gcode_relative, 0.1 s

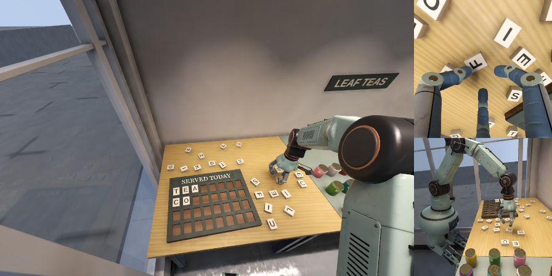R 502 -98 60, 0 0 -100, -42 91 0, 43, tips 0 -29 147, 26 14 147, -25 15 147. Base. Camera 63 219 671, 74 9 -66, 12 -99 0

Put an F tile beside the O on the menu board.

G91 G1 X2.2 Y-4.2 Z-4.1 A-0.1 B0.2 C-0.9 S42.6
